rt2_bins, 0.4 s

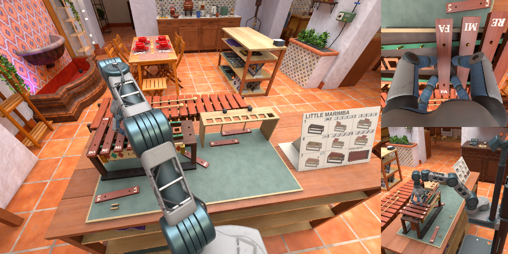R 557 334 249, 0 0 -100, 70 71 0, 54, tips 0 -37 157, 37 0 157, 0 37 157, -37 0 157. Base. Head -8 43. Camera 22 152 723, 73 -10 -68, -14 -99 0

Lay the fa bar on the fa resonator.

0 128 128 139 128 128 128 163 128 127 129 129 128 129 128 129 129 126 128 129 128 128 128 128 128
